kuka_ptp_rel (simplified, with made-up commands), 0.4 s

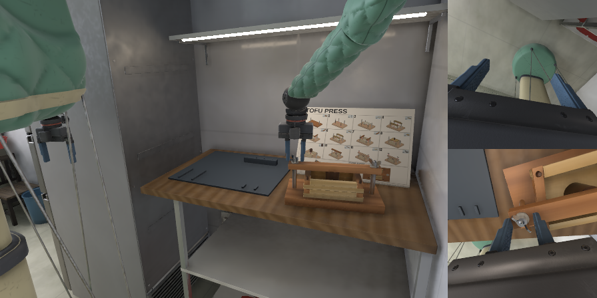R joints 45 83 -81 107 73 -58 32, 543 -607 943, 0 0 -100, -6 -100 0, 37. L joints 24 61 -70 139 41 -86 74, 366 228 965, 0 0 -100, 0 -100 0, 110. Torso joints 945. Base. Camera -425 -631 1265, 92 27 -28, 26 -96 -5

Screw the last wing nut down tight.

R: PTP_REL {A1 0.88, A2 2.06, A3 1.39, A4 3.08, A5 0.85, A6 -2.22, A7 0.53}
L: PTP_REL {A1 -0.04, A2 0.07, A3 -0.01, A4 0.04, A5 -0.04, A6 0.07, A7 0.00}
